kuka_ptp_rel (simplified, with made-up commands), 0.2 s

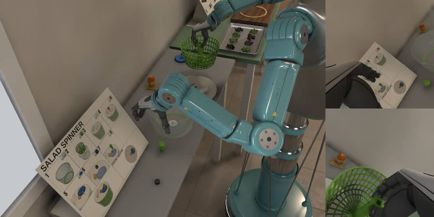R joints 65 23 -81 94 30 -76 73, 519 -65 199, 1 0 -100, 100 1 1, 15, tips 15 31 124, 24 62 126, 6 62 125. L joints -20 44 55 113 65 -88 -15, 297 551 287, 0 0 -100, -100 0 0, 96, tips 15 12 123, 21 -106 124, 4 -106 125. Torso joints 483. Base. Camera -221 1088 1006, 49 -56 -66, -78 -62 -6

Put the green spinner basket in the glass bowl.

R: PTP_REL {A1 1.03, A2 -5.61, A3 1.74, A4 1.55, A5 -0.33, A6 -10.85, A7 7.16}
R: GRIP(0.3)
